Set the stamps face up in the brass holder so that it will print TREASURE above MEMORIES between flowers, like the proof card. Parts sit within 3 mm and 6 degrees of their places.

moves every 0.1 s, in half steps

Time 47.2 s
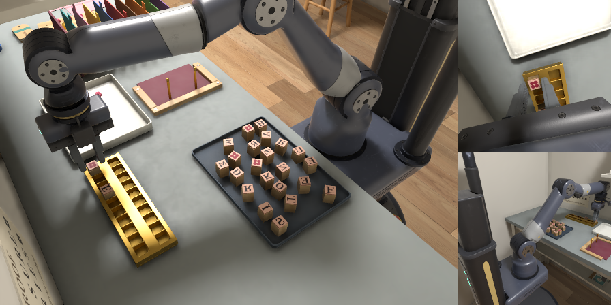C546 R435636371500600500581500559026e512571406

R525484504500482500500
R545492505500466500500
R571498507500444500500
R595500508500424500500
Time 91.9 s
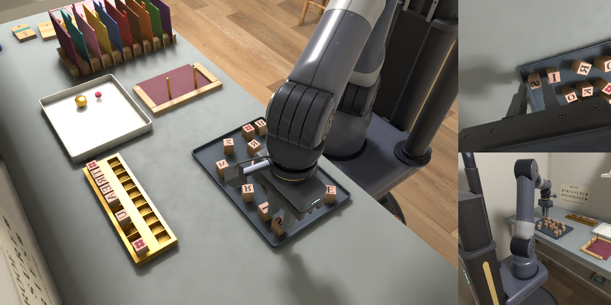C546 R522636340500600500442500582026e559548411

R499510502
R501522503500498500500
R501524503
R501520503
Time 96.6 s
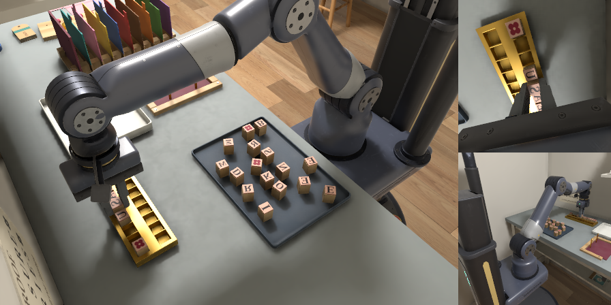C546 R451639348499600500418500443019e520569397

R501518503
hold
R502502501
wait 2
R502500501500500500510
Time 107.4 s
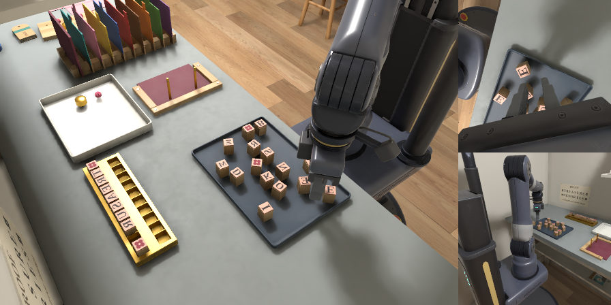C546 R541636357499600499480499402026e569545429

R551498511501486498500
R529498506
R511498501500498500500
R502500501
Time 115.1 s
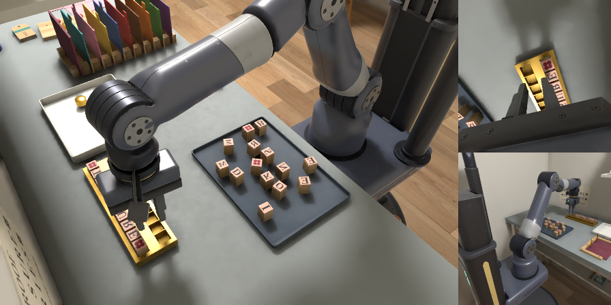C546 R470635340500600499412499453026e532561397

R602500577500542500500
R605500579501542498500
R603500580501542498500
R604500581501544498500
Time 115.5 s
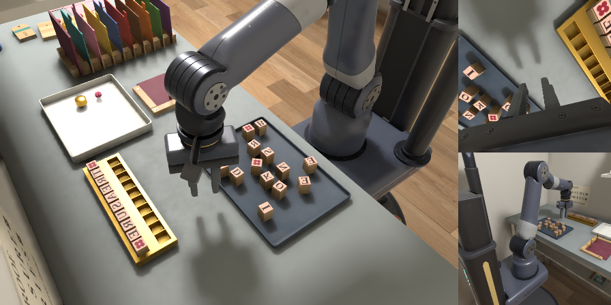C546 R492636357499600499401499484026e550549413

R597500575501540498500
R585500566501534498500
R565500549501526498500
R543498534501518498500
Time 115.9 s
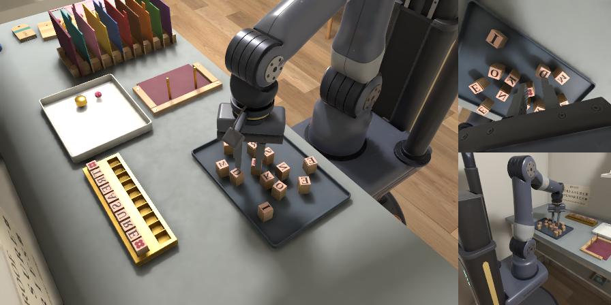C546 R510636371499600499401499510026e566545427

R526498520501510498500
R511500510
hold
hold
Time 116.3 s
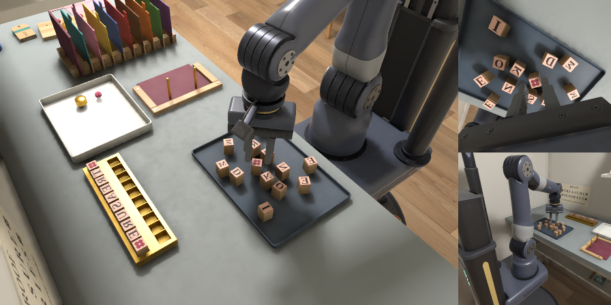C546 R514636374499600499401500515026e569545430

hold
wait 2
R498500499
hold
hold
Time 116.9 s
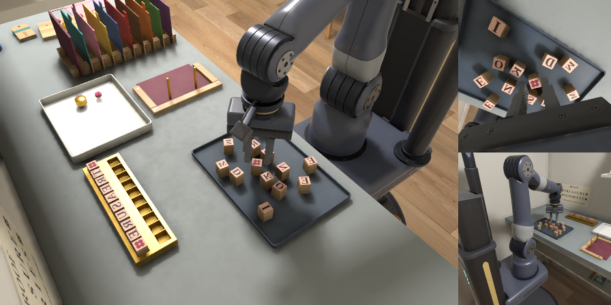C546 R514636374500600499401500514026e568545430

hold
R499512502500502500500
R499522502
R499524502
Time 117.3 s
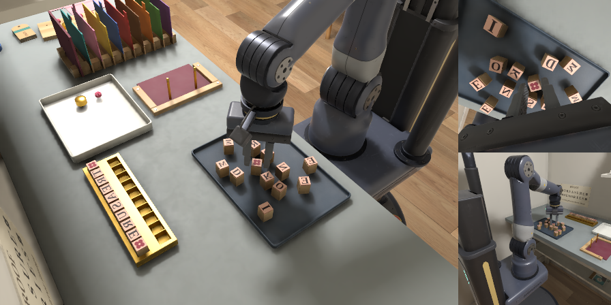C546 R514639374500600500401500515026e568545429

R499520502
R499512502
hold
hold
hold
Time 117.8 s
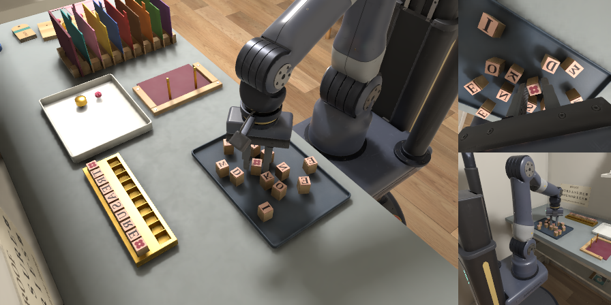C546 R513641374500600499401500515026e567545428

R502500501500500500489
hold
hold
hold
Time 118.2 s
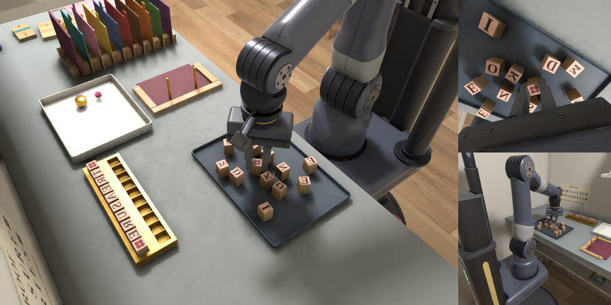C546 R514641374500600500401500515019e567545428

R499484502
R499458502
R497448501500502500500
R493462501500508500500
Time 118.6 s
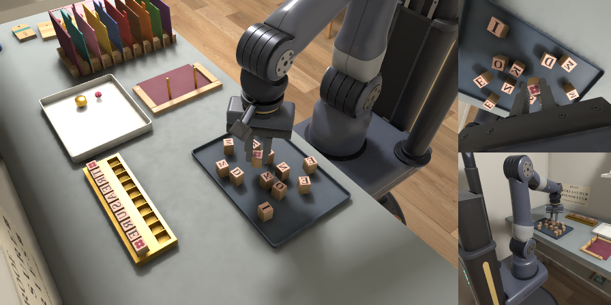C546 R513634374500600499401500516019e569545430

R479480501500520500500
R461494502500536500500
R438500502500558500500
R419502505500578500500
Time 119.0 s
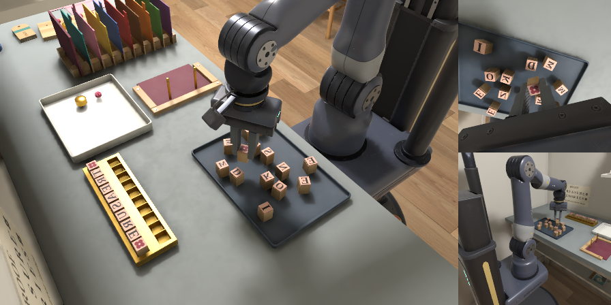C546 R505632374500600499409500543019e565545427

R407502506500588500500
R402502506500592500500
R403502504502594501500
R402502506501596503500
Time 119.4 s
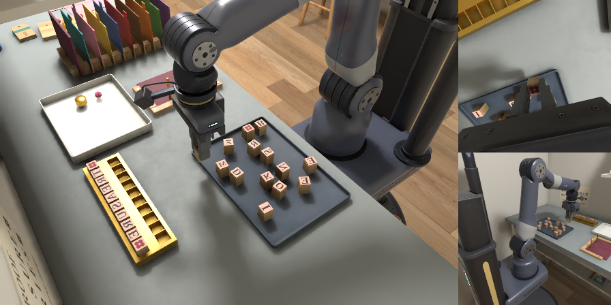C546 R484632375500600500458500591019e551548419

R404502507499594502500
R405502505499592502500
R402502506500594500500
R404500507500594500500
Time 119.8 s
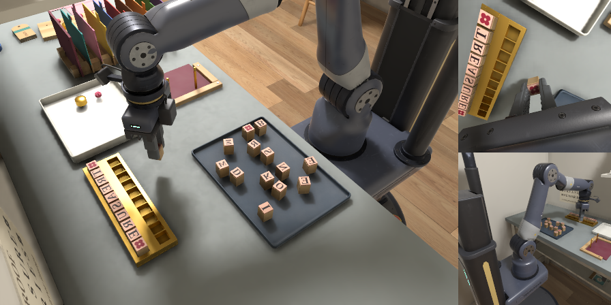C546 R463633376500600500527500596019e536554414

R411500506500588500500
R424500503499576502500
R440500503499560502500
R458498503500542500500
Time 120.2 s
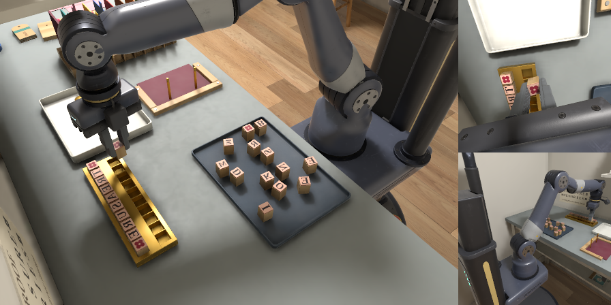C546 R446633377500600499575501566019e522562411

R478498504500524500500
R492498503
R500498500
hold
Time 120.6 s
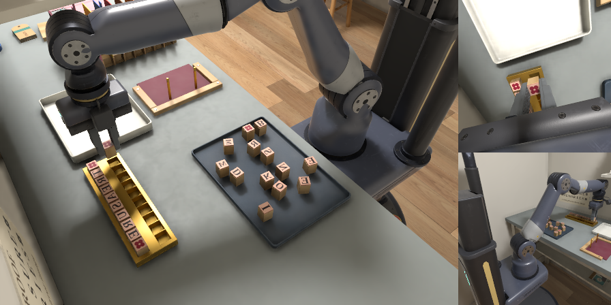C546 R443633377500600499582501557019e520564411

hold
hold
hold
R504498502
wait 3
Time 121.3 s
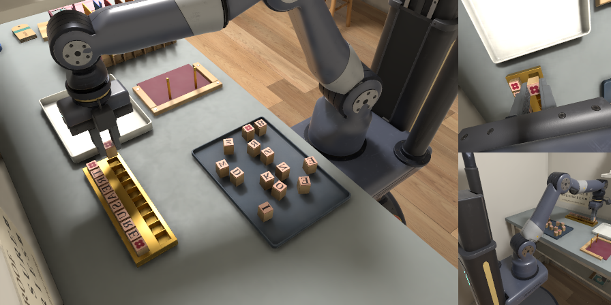C546 R443633377500600499582501558019e520563411

R502512501500502500500
R502526501
R502530501
R502526501
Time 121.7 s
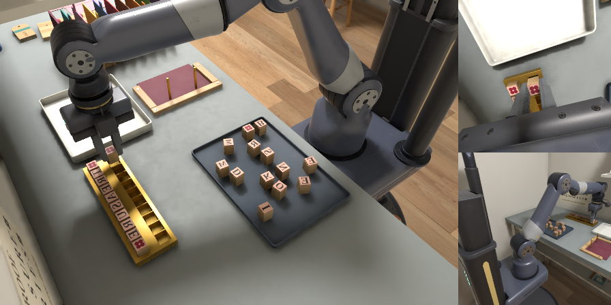C546 R443637377500600500582501557019e520564410

R502520501
R502516501
R502510501
hold
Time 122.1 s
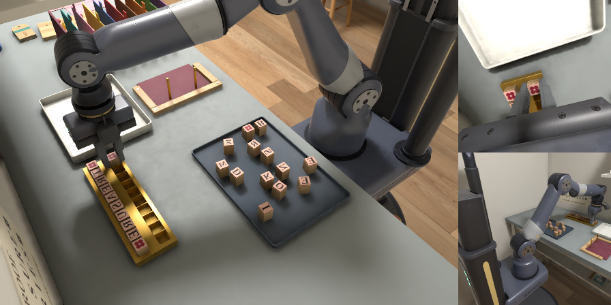C546 R443641377500600500582501557019e519564410

hold
R502500501500500500510
R502500501500500500507
hold
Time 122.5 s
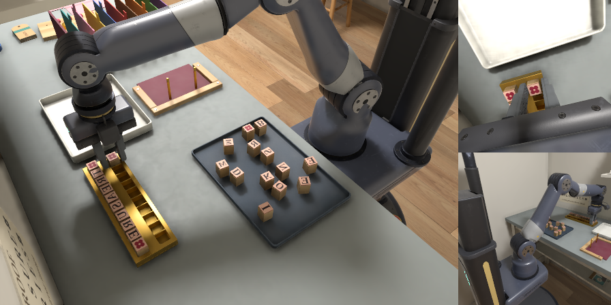C546 R443641377500600500582501557026e519564410

hold
R501488503
R501470503
R504464502
R509474500
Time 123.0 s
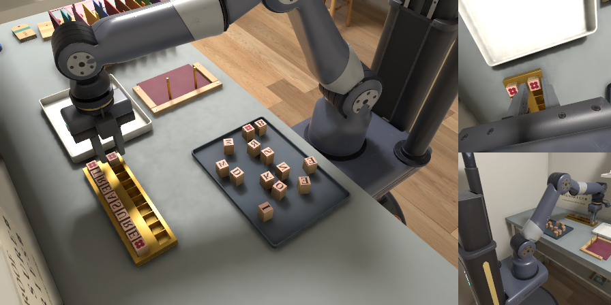C546 R443637377500600500582501557026e520563411

R523484499500502500500
R542494497500504500500
R567498496500504500500
R591500493500506500500
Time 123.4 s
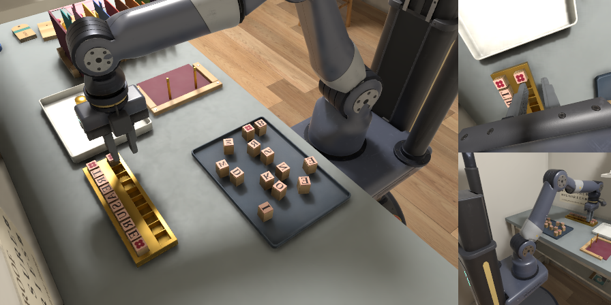C546 R452635377500600500583501555026e527559412

R604500491500508500500
R607500492500508500500
R605500493500506500500
R606500492500508500500
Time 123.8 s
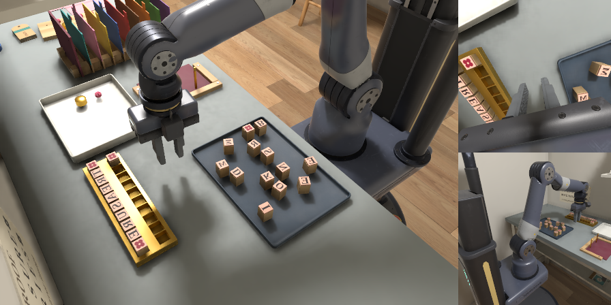C546 R472635375499600500586501551026e544550416

R598500492
R586498495499506497500
R565498496499506497500
R547498497
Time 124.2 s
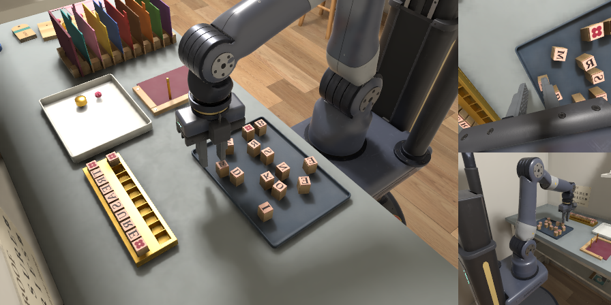C546 R494636373499600500589501546026e556547421

R528500499
hold
R502500501500500500500
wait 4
R497500501
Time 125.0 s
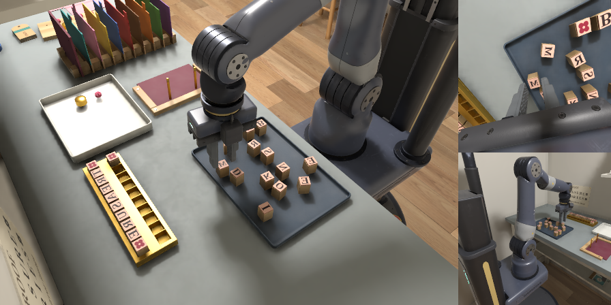C546 R497636373499600500589501546026e559546422

hold
hold
hold
R502510501
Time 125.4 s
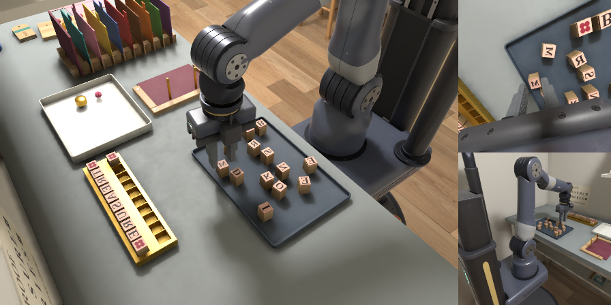C546 R497636373499600500589501546026e558546422

R502522501500502500500
R500526500
R500520500
R500512500
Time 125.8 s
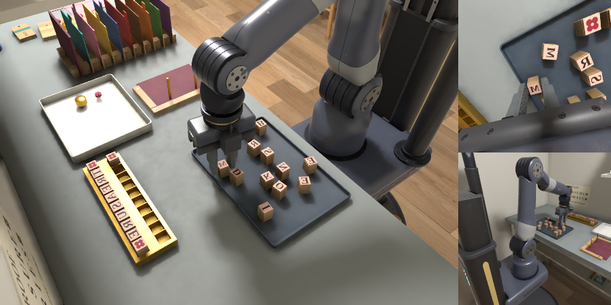C546 R497641372499600500589501545026e557547421

hold
hold
hold
R501498503500500500489
hold
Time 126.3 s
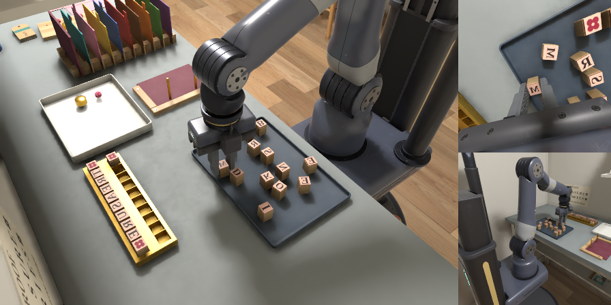C546 R497641373499600500589501545023e557547421

hold
R500500500
R500484500
R500458500
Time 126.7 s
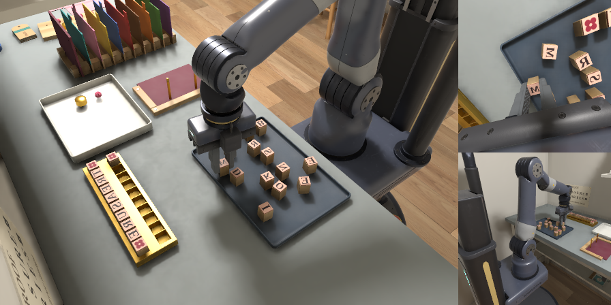C546 R497639373499600500589501545019e557547421

R497450501500498500500
R494462499500492500500
R481480497500480500500
R465492493500462500500
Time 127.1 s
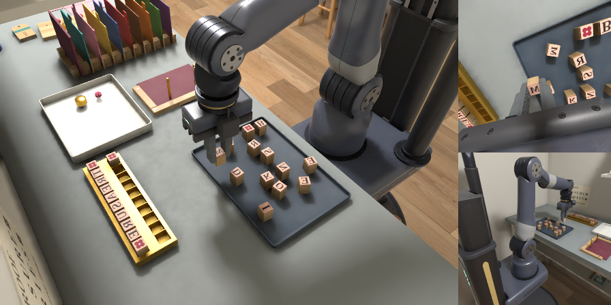C546 R494632372499600500583501555019e558546422

R445500489500440500500
R427504485500420500500
R416504484500408500500
R413502485499404502500
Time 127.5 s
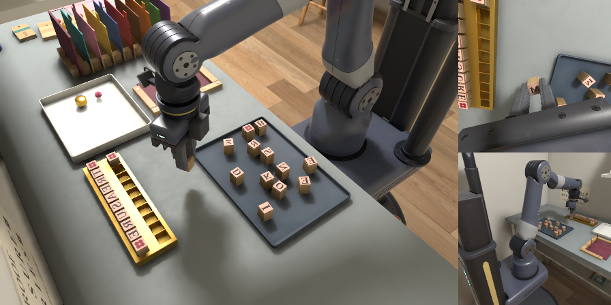C546 R478632368500600500536500593019e547550415

R413502482499402502500
R414502483499404502500
R419502483500408500500
R430500487500420500500
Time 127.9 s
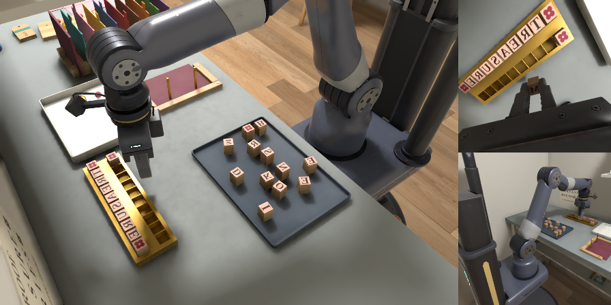C546 R460633364500600500468500595019e532557409

R446500490499438502500
R464498495499458502500
R479498496499474502500
hold
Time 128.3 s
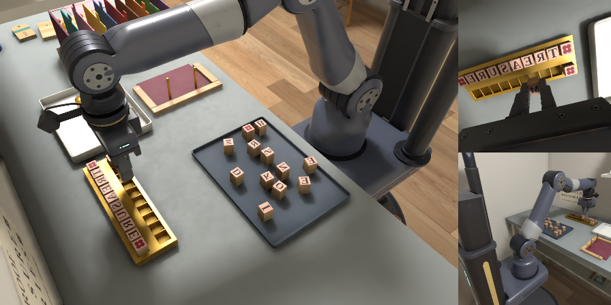C546 R453633363500600500443500582019e525562406

hold
hold
hold
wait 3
R501514503
